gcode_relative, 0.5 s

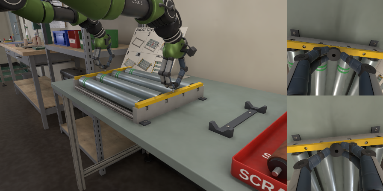R 527 -129 914, -1 0 -100, -100 1 1, 23, tips 0 -19 143, 12 21 146, -12 21 146. L 530 342 914, -1 0 -100, 100 3 -1, 23, tips 0 19 144, 12 -21 146, -12 -21 146. Base. Camera 16 -572 1111, 61 72 -34, 76 -65 -3

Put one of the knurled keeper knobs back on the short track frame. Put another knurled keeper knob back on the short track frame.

T1 G91 G1 X-0.5 Y0.1 Z0.0 A0.0 B0.0 C0.0 S8.2
T1 M100 (thumb) 0.0 -1.1 1.1
T2 G91 G1 X-0.6 Y-0.1 Z0.4 A0.0 B0.0 C0.0 S8.5
